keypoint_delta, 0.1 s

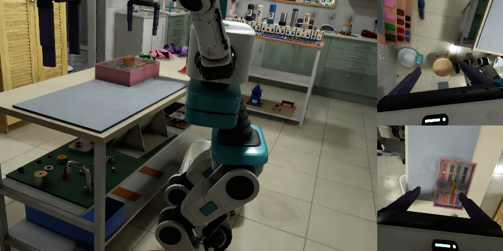R -202 244 1731, 0 100 0, -92 0 40, 128. L -269 184 790, 0 100 0, 8 0 100, 128. Base. Camera 508, 4 38 92, 99 -10 0

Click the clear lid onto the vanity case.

done
